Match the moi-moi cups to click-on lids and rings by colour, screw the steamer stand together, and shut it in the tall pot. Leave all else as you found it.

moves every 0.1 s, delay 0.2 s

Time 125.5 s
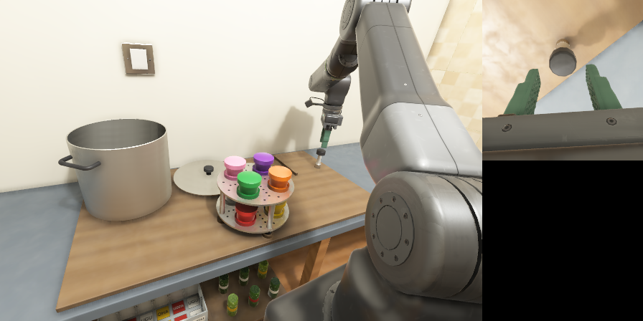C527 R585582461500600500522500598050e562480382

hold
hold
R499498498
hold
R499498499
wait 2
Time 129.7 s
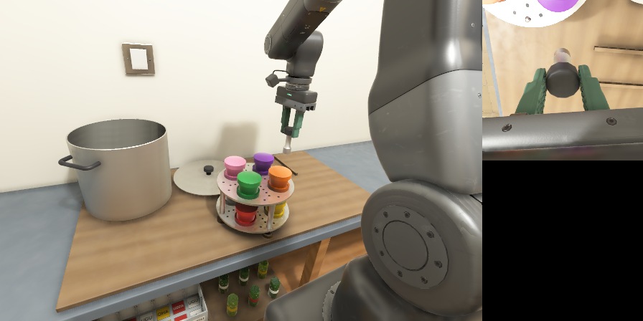C527 R533553404500600501439500579034e540437331

R464482461500482501500
R464490461500483501500
R471511468499486500500
R479530478499490500500
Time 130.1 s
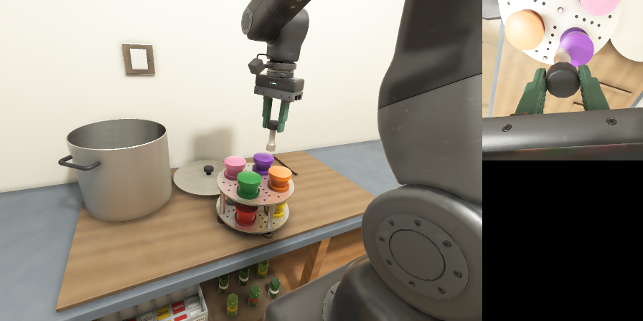C527 R518545387500600501420500560034e540433315

R489535490
R496527497500498501500
R500514499
R501504499
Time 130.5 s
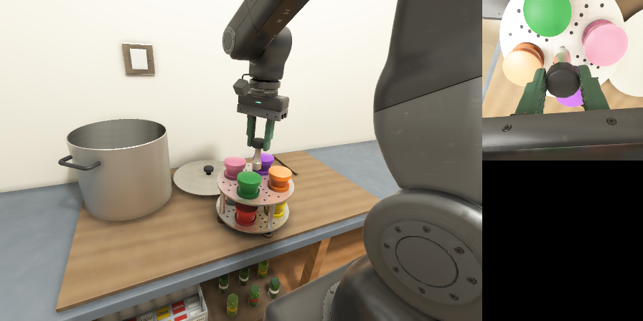C527 R512558381500600500415500552034e534434319

hold
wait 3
R501500500
hold
R501500500
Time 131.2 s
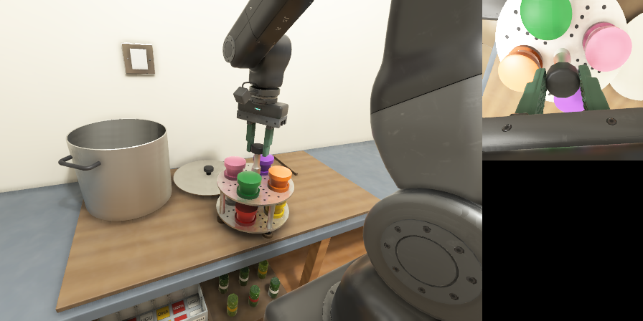C527 R512559381500600500415500552034e534435320

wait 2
R501503500
R501506500
R501508500
R501508500
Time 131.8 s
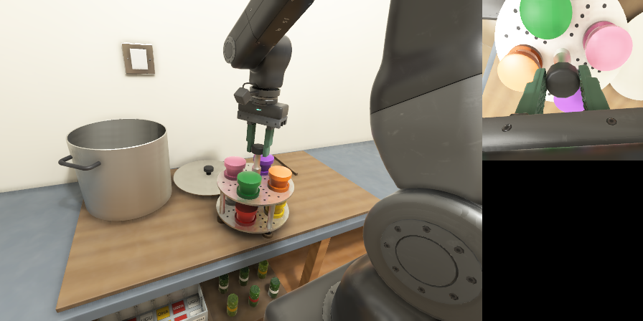C527 R513560381500600500415500552034e533435321

R501508499
R500508499
hold
hold
